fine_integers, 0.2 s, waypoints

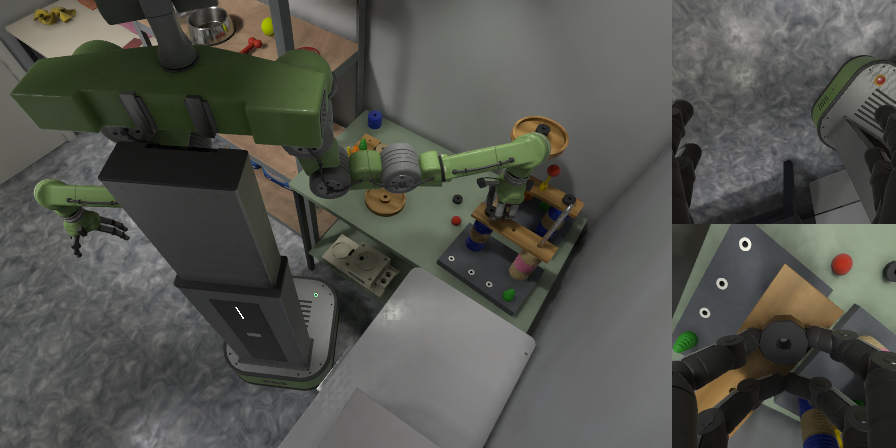R 165 -709 966, 0 0 -100, 100 5 0, 28, tips 18 -22 146, 18 22 146, -18 6 141, -18 -6 141. L 11 507 842, 0 0 -100, 51 -86 0, 126, tips 18 74 147, 18 -74 147, -18 -74 147, -18 74 147. Base. Camera -546 -357 1942, 53 9 -84, 12 -99 -3
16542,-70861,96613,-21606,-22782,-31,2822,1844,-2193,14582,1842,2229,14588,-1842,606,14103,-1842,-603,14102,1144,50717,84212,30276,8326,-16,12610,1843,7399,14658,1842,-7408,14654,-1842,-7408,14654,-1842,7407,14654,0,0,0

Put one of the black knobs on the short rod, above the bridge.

16037,-70854,96434,-24519,-19603,-41,1283,1844,357,13432,1842,-1371,12788,-1842,-1194,13003,-1842,1197,13002,1123,50708,84225,30282,8328,-8,12610,1843,7400,14657,1842,-7408,14653,-1842,-7408,14654,-1842,7408,14653,0,5,0
